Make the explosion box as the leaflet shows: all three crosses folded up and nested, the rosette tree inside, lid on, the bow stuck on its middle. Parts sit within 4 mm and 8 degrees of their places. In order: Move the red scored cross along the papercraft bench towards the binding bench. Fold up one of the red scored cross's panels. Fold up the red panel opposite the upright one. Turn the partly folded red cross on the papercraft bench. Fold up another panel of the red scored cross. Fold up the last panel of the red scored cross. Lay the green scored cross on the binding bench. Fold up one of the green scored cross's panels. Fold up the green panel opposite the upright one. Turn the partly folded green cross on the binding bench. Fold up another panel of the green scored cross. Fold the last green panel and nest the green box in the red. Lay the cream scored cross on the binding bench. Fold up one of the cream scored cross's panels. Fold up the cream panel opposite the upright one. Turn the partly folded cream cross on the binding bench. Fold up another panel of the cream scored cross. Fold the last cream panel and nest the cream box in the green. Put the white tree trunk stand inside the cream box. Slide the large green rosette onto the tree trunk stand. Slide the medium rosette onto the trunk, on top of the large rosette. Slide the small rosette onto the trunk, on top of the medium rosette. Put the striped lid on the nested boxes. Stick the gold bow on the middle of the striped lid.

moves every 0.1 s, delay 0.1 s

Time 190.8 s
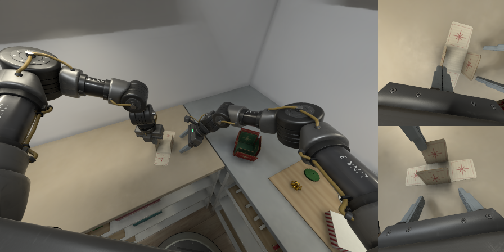C547 R493652359433574497496500600084e580572319 L463642355502598517599500487000e410543331

R515500503500498500500 L511500517500542500500
R514500503500497500500 L514500518500545500500
R513501502 L517500518500547499500
R513500502500498500500 L520500517500547499500e518495505
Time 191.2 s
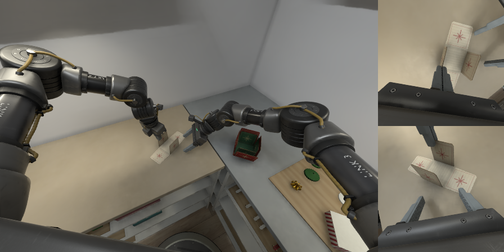C547 R498652360433574495493500600084e582571319 L468642361511599513577500436000e411543331

R514500502500498500500 L521500516500544500500
R514499503500498500500 L521500514500541500500
R512500502500498500500 L519500511500535500500
R508500501 L516501508500528499500
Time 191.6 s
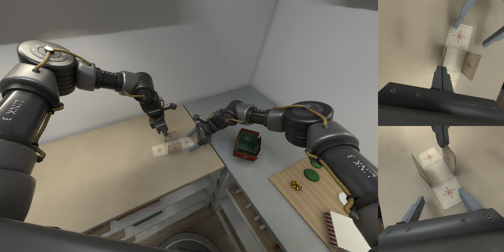C547 R503652361433574494491500600084e584571318 L475642367516599505530500405000e419541333

R503500500 L510501504501517500500
R501500500 L504501501501507500500
hold
hold
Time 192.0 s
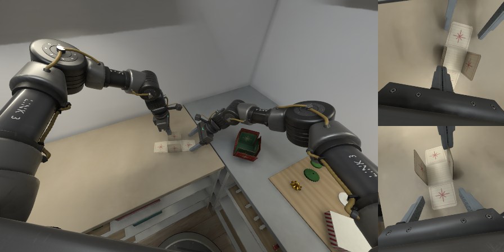C547 R505652361433574493490500600084e585570318 L479642369517599502510500401000e425541335

R503506501
R506511501
R506513500
R502510500
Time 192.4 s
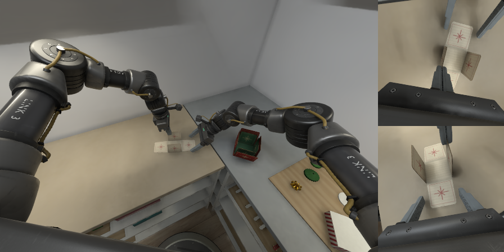C547 R506655362433574493490500600084e585572318 L479642369517598502510500401000e425541335

hold
hold
R500503500500500499470
hold
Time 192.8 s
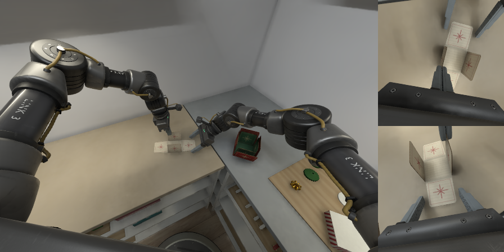C547 R507656362433574494490500600084e585573318 L479642369517598502510501401000e425541335

hold
hold
hold
hold
R499501501
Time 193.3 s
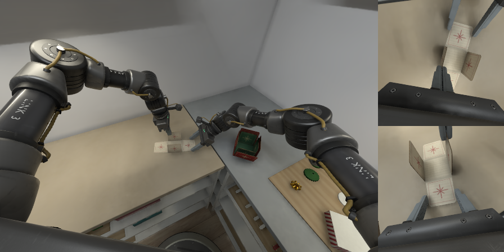C547 R507656362433574494490500600065e585573318 L479642369517598502510500401000e425541335

R499497501
R498491501
R496485500
R494482500
R492481499
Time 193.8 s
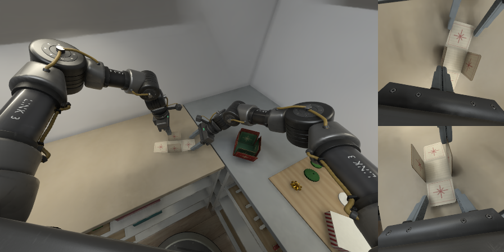C547 R506653362434575493490500599065e586571318 L479642369517598502510500401000e425541334

R492485499
R495492499
R498498500499500501517
hold
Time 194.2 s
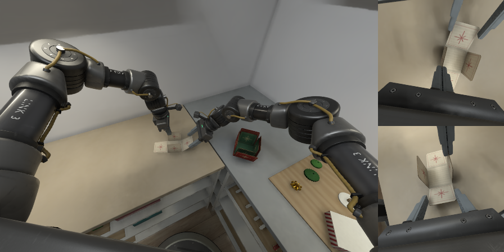C547 R504648361434575494490500600065e586567319 L479642369517598502510500401000e425541335

hold
hold
hold
hold
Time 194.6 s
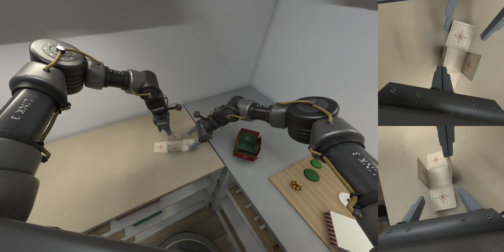C547 R504648361433574493490501600082e585567319 L479642369517598502510500401000e425541335

R507503500501500499500
R518507501501500497500
R528511502500500495500
R531513503500500495500
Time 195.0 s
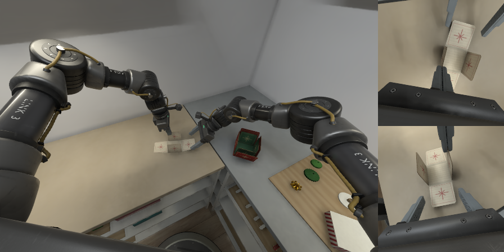C547 R508649362435576494490500600082e587567319 L479642369517598502510500401000e425541335

R525511502500500496500
R514507501
hold
hold
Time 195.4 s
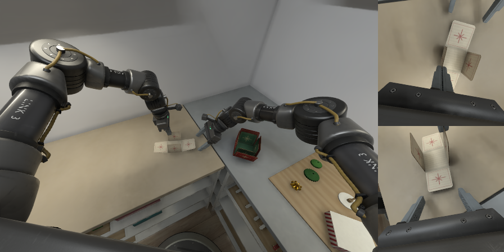C547 R516653363438579494490500600082e590567318 L479642369517599502510500401000e425541335

hold
R500504500501500493460
R499508500501500486460
R498510500502500483460
R499509500501500484463
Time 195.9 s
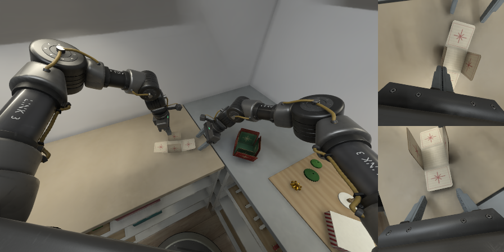C547 R515654363445583494490500600065e586565319 L479642369517599502510500401000e424541335

R500506500501500490500
hold
R496501499500500499500
R492501499
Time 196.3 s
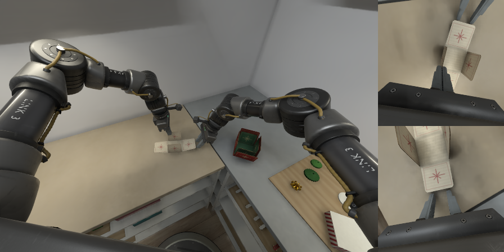C547 R515656363458590496490500600028e579562320 L479642369517598502510500401000e425541335

R490500499500500502500
R493499499500500504500
R496497500499500509500
R497495500499500513500
